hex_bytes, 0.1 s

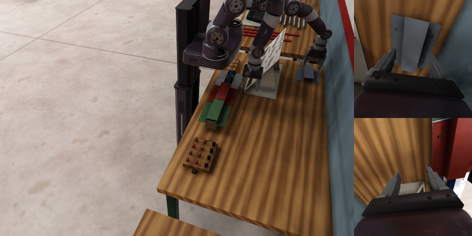R 377 833 1134, 1 100 0, -93 1 36, 68. L 855 903 1450, -1 100 0, 94 1 -35, 85. Base. Camera 1855, -2 68 73, 100 2 0

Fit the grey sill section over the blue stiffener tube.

80080080080080080047580280480D800800800192800800800
